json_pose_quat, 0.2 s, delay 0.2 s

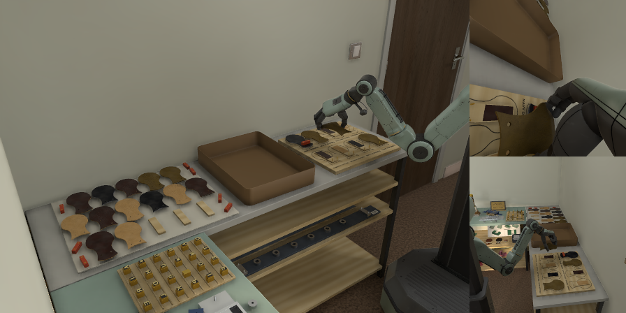R 356 -519 161, -34 -32 -89, 74 -67 -4, 82, tips 19 6 149, 31 110 150, 8 105 150, -13 49 78. Base. Camera 1654 658 879, -49 -74 -45, -83 56 -2
{"arm": {"position": [0.356, -0.519, 0.161], "rotation": [0.079, 0.886, 0.396, -0.226], "gripper": 0.082, "thumb": [0.019, 0.006, 0.149], "index": [0.031, 0.110, 0.150], "middle": [0.008, 0.105, 0.150], "ring": [-0.013, 0.049, 0.078]}, "base": [0.000, 0.000, 0.000]}

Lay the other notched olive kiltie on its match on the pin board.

{"arm": {"gripper": 0.079, "thumb": [0.019, 0.008, 0.149], "index": [0.031, 0.109, 0.150], "ring": [-0.013, 0.049, 0.077]}, "base": [-0.097, 0.000, 0.005]}
